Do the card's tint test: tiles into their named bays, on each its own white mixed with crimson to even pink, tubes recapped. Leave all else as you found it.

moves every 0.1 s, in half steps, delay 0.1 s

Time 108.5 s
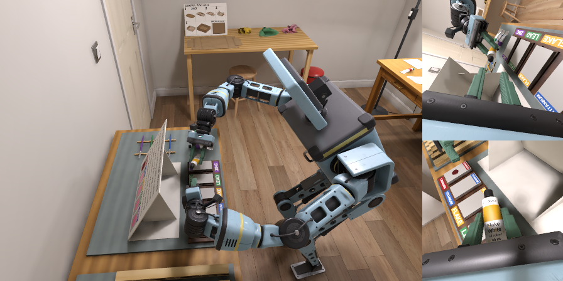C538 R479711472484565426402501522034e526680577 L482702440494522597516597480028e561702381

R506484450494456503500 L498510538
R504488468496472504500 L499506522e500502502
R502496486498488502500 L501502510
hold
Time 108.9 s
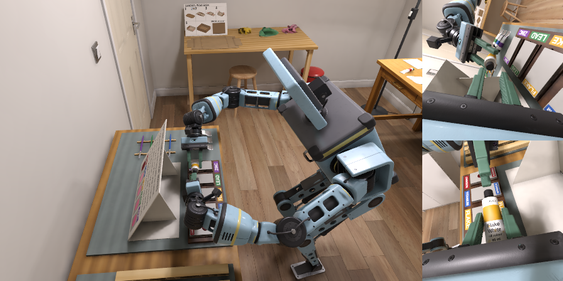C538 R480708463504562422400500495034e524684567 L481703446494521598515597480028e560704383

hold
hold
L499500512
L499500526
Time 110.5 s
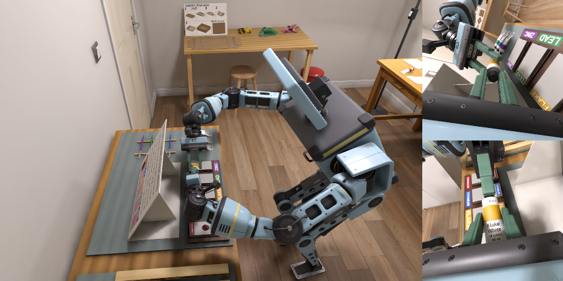C538 R480708462505562421400500494034e524684567 L481704456494520598516597481019e559705386

L500500500500500500497
hold
L500500500500500500497
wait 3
L500500500503490452500
L500500500505480404497
L500500500507476388500
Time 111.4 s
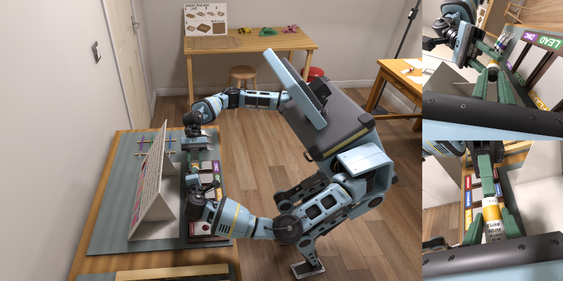C538 R480708462505562421400500494034e524684567 L481704456494520598529594483017e559704386

L500500500507476386497e503478488
R502500500 L502500498507476386500
L500498498507476386500
L500498500507476386497
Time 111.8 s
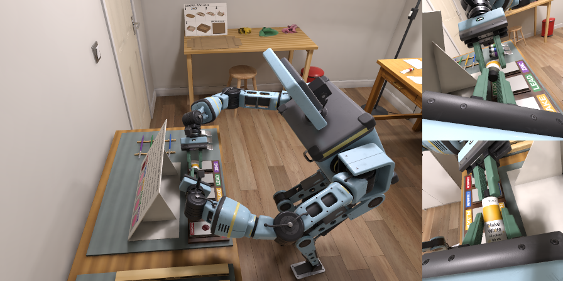C538 R480708462505561421400500494034e524684567 L481704456494520598595530499016e559699383

L500500500507474386500
L500500498507474386500
L500500498507476386500e499474494
R500500500 L498498498507476386500
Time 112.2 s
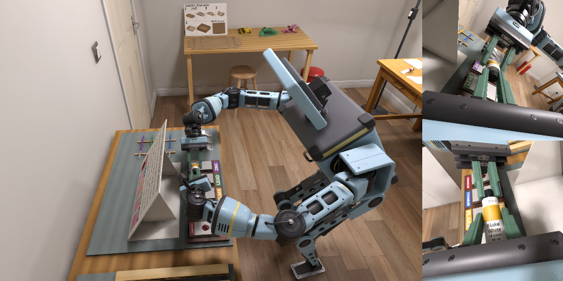C538 R480708462505562421400500494034e524684567 L481704456494520598589456515016e559697382

L498498500507476386500
L498500500507476386500
L500500498507476388500
L500500498507474388500e501474494
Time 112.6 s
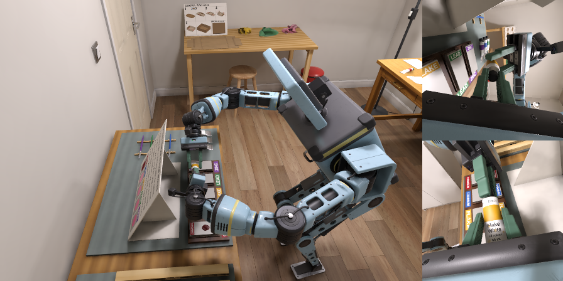C538 R480708462505562421400500494034e524684567 L481703456495520598521405521016e559692382

L500500498505476386500
L500500500505476386500
L498502500507476386500
L498500498507476386500
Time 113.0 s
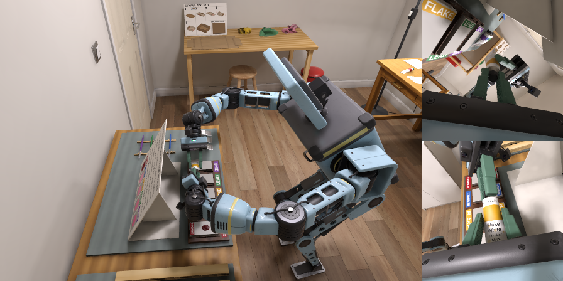C538 R480708462505562421400500494034e524684567 L481703455494520598439422513016e558686382

L500500498505476388500
L500500498505476386500e498470504
L500500500507476386500
L500500500507476386500
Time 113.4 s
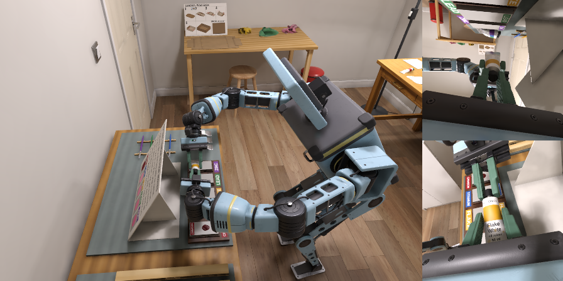C538 R480708462505562421400500494034e524684567 L481703455495520598400496495016e558682382

L500500498505476386500
L500500498505476386500
L500500498506478396500
L500500500504486434500
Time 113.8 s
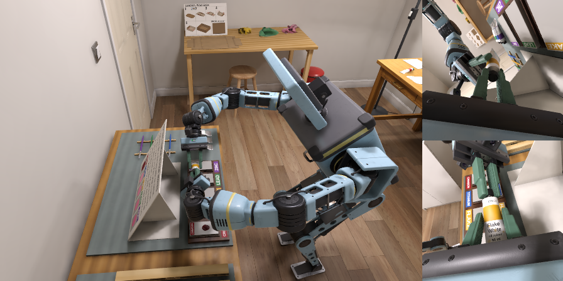C538 R480708462505562421400500493034e524684567 L481703455494520598433572481016e557677383

L500500500501496476507
hold
hold
hold
